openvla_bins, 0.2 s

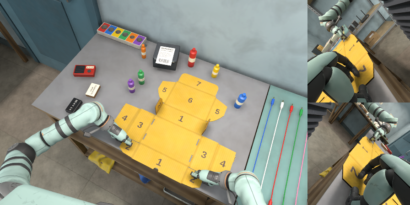R 177 301 870, -17 42 89, -87 -48 6, 11, tips 14 23 90, 14 56 92, 5 37 62. L -122 174 949, 19 58 79, -87 -27 41, 11, tips 14 -23 90, 15 -56 91, 5 -37 62. Base. Camera 903, -1 -51 -86

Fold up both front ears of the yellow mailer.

125 127 129 128 128 128 33 128 128 128 128 128 128 128 128 128 131 129 127 128 128 128 35 128 128 128 128 128 128 128 128 128 128 128 128
